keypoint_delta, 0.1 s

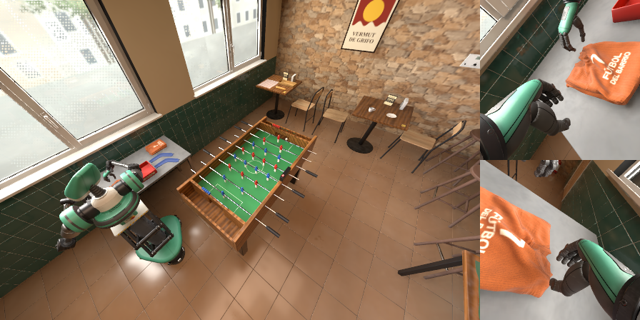R -1494 1373 1020, -1 100 -1, -80 -1 -59, 41, tips 15 19 124, 21 74 125, 4 75 125, -12 75 122, -27 77 109. L -1524 1317 734, 0 100 1, 42 1 -91, 41, tips 15 -19 124, 21 -75 125, 4 -75 125, -13 -75 122, -27 -77 109. Base. Camera 1436, -4 74 67, 100 6 0

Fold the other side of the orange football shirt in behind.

R501509495485499507495498509t500500500i500500500m500501500r500500500l500500501 L500500500498500504502500496i500500500m500500499l500500500 B500500500
